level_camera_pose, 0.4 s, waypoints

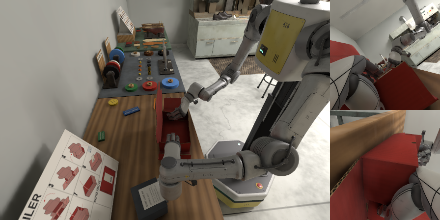R 15 677 719, -85 52 -2, 2 0 -100, 0, tips 17 43 133, 25 57 136, 6 55 134, -11 54 131. L 32 644 455, 3 79 61, -4 61 -79, 104, tips 9 11 133, 25 -112 135, 7 -113 136, -11 -113 131. Base. Camera 715, -2 65 76, 100 2 0
R504669430415552498502500400000t500500500i500500500m500500500r500500500 L508661364503579561496561421104t500500500i500500500m500500500r500500500 B500500500

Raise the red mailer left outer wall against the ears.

R504671430413550498502500400000t505535481i495478489m500491494r500495498 L508650371491564576496576435104t500498500r500501500
